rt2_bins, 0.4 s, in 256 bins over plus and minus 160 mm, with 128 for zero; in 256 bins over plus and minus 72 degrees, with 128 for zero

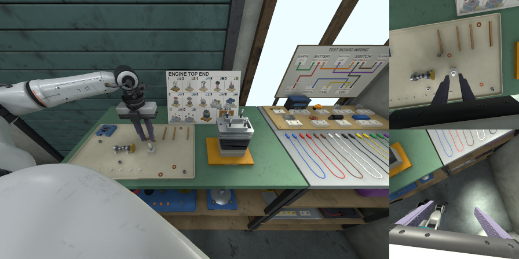R 404 -302 299, 0 0 -100, 0 -100 0, 128. L 354 439 102, 0 0 -100, 56 -83 0, 29. Base. Head 34 42. Camera 139 47 506, 62 42 -67, 56 -83 0

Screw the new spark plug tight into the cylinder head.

0 128 128 128 128 128 128 0 127 130 124 128 128 129 198 128 128 128 128 128
